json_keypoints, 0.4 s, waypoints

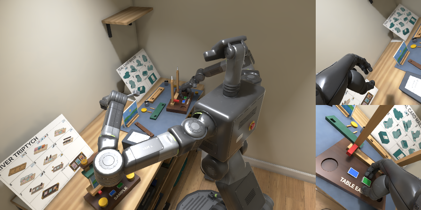R 521 -351 894, 1 -4 -100, 90 44 0, 29, tips 15 25 124, 23 69 125, 6 69 125, -10 40 66, -22 40 58. L 457 291 1176, 26 -5 -97, -94 20 -26, 24, tips 15 -27 124, 24 -66 125, 6 -66 125, -10 -41 66, -22 -40 59. Base. Camera -373 719 1860, 60 -53 -59, -70 -71 -7
{"right": {"points": [519.3, -346.4, 1013.9, 499.2, -361.7, 894.1, 542.8, -340.1, 893.9], "thumb": [14.7, 25.2, 123.9], "index": [23.3, 68.8, 125.0], "middle": [6.3, 68.8, 125.4], "ring": [-9.6, 40.1, 65.6], "little": [-21.7, 39.9, 58.2]}, "left": {"points": [426.1, 296.8, 1291.7, 436.1, 295.4, 1170.1, 477.8, 286.3, 1181.6], "thumb": [14.7, -27.1, 123.9], "index": [24.1, -66.3, 125.1], "middle": [6.2, -66.5, 125.3], "ring": [-9.7, -40.6, 66.4], "little": [-21.5, -39.6, 59.2]}, "base": [0.0, 0.0, 0.000]}

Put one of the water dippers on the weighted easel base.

{"right": {"points": [520.2, -348.6, 1038.3, 491.2, -367.2, 918.6, 552.1, -339.0, 918.2], "thumb": [14.7, 16.1, 124.9], "index": [23.3, 78.6, 125.3], "middle": [6.3, 77.8, 125.4], "ring": [-9.6, 40.0, 65.7], "little": [-21.7, 38.9, 59.5]}, "left": {"points": [426.4, 296.8, 1291.5, 436.5, 295.3, 1170.0, 478.0, 286.3, 1181.5], "thumb": [14.7, -27.2, 123.9], "index": [24.0, -65.7, 125.0], "middle": [6.2, -65.9, 125.2], "ring": [-9.7, -40.6, 66.5], "little": [-21.4, -39.6, 59.2]}, "base": [0.0, -0.1, 0.000]}
